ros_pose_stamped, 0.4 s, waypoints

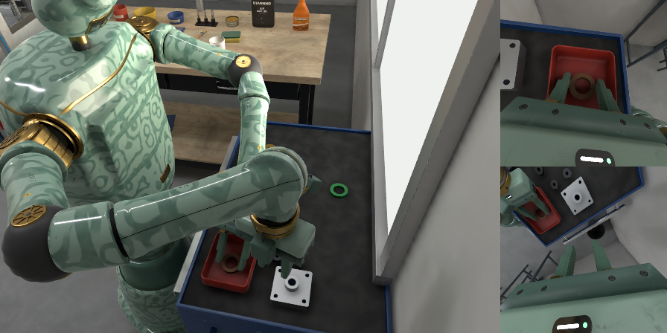R 518 -325 242, 0 0 -100, 95 -32 0, 32. L 392 -213 25, -12 -66 -74, -98 17 1, 48. Base. Camera 575 -636 795, -19 68 -71, 97 22 -5
right_pose: {position: {x: 0.5180, y: -0.3246, z: 0.2423}, orientation: {x: 0.811, y: 0.585, z: -0.001, w: 0.001}}
right_gripper: {position: 0.0324}
left_pose: {position: {x: 0.3923, y: -0.2132, z: 0.0254}, orientation: {x: 0.600, y: -0.714, z: 0.229, w: 0.280}}
left_gripper: {position: 0.0477}
base: {forward: 0.0000, left: 0.0000, turn_left: 0.000}

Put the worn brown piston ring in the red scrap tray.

right_pose: {position: {x: 0.5181, y: -0.3245, z: 0.2423}, orientation: {x: 0.811, y: 0.585, z: -0.001, w: 0.001}}
left_pose: {position: {x: 0.3923, y: -0.2136, z: 0.0253}, orientation: {x: 0.600, y: -0.714, z: 0.229, w: 0.279}}
left_gripper: {position: 0.0617}
base: {forward: 0.0000, left: 0.0001, turn_left: 0.000}
